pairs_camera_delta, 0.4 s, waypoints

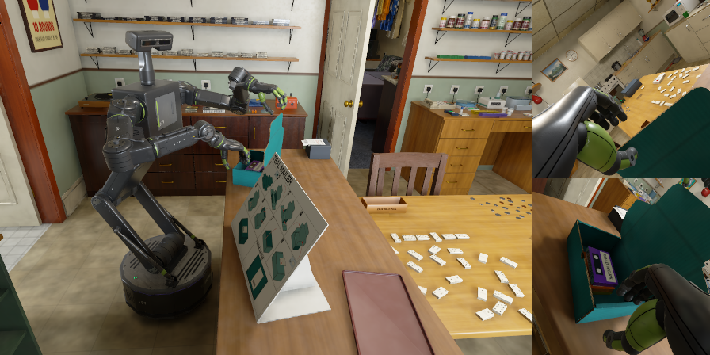R -129 -58 1341, 13 83 55, 77 -43 47, 52, tips 15 13 124, 21 80 125, 4 81 125, -12 81 122, -27 83 109. L 43 -289 1371, 46 85 24, -79 27 55, 41, tips 15 -19 124, 21 -74 125, 4 -76 125, -13 -76 122, -27 -78 109. Base. Camera 1538, 3 -90 -44

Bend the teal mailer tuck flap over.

R: position x=+0 y=+0 z=+0 rotation rx=-0.1 ry=+0.0 rz=+0.1 thumb thumb_x=+0 thumb_y=-1 thumb_z=+0 index index_x=+0 index_y=+0 index_z=+0 middle middle_x=+0 middle_y=+1 middle_z=+0 ring ring_x=+0 ring_y=+1 ring_z=+0 little little_x=+0 little_y=+1 little_z=+0 | L: position x=+12 y=+9 z=-7 rotation rx=+0.4 ry=+0.1 rz=-0.5 grip=+1 thumb thumb_x=+0 thumb_y=+1 thumb_z=+0 index index_x=+0 index_y=+0 index_z=+0 ring ring_x=+0 ring_y=+0 ring_z=+0 little little_x=+0 little_y=+0 little_z=+0 | base forward=+0 left=+0 turn_left=+0.0
